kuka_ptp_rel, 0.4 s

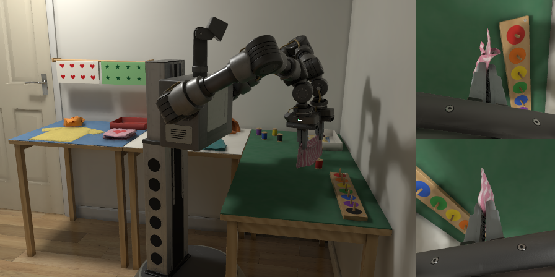R joints 122 5 -110 100 -62 25 109, 493 -18 938, 5 8 -100, -98 21 -3, 4. L joints 124 16 -118 103 -68 23 72, 529 150 938, 8 4 -100, 98 -21 7, 2. Torso joints 605. Base. Camera 756 -1473 1332, -40 88 -25, 91 41 1

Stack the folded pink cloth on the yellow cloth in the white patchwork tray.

R: PTP_REL {A1 -0.02, A2 -0.16, A3 -0.02, A4 -0.19, A5 -0.03, A6 0.07, A7 -0.04}
R: GRIP(6.3)
L: PTP_REL {A1 -0.01, A2 0.18, A3 -0.05, A4 0.08, A5 0.03, A6 -0.04, A7 -0.10}
L: GRIP(0.0)
SET_base({forward 19.7, left 1.8, turn_left 10.64})
